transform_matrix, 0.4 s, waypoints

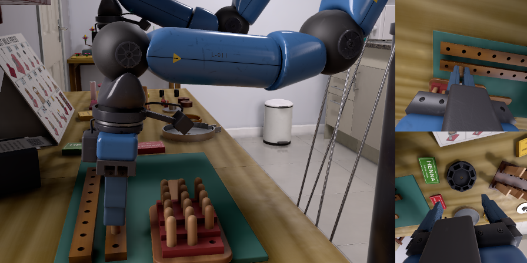R 582 -261 166, 0 0 -100, 0 -100 0, 94. L 582 308 51, 9 -1 -100, -4 -100 0, 12. Base. Camera 569 869 316, -18 -95 -26, -98 18 0
right matrix: 1.000 0.000 -0.001 0.582 0.000 -1.000 0.000 -0.261 -0.001 0.000 -1.000 0.166; gripper: 0.094
left matrix: 0.995 -0.037 0.090 0.582 -0.036 -0.999 -0.006 0.308 0.090 0.003 -0.996 0.051; gripper: 0.012
base: 0.000 0.000 0.000

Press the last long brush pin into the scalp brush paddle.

right matrix: 1.000 0.000 0.000 0.582 0.000 -1.000 0.000 -0.261 0.000 0.000 -1.000 0.166
left matrix: 0.995 -0.037 0.090 0.582 -0.036 -0.999 -0.005 0.308 0.090 0.002 -0.996 0.058; gripper: 0.000
